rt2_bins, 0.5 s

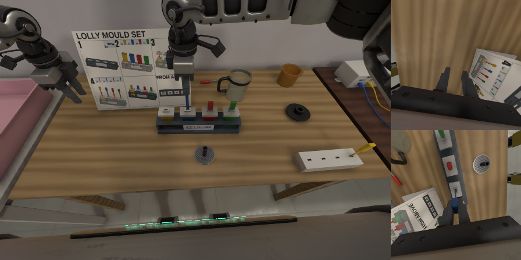R 476 0 204, -1 0 -100, -100 6 1, 11. L 500 356 171, 0 0 -100, 100 -5 0, 28. Base. Head -4 57. Camera 110 -4 528, 54 -3 -84, -6 -100 0

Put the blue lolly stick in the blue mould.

0 128 128 89 128 128 128 255 128 128 128 128 128 128 190 128 128 128 128 128
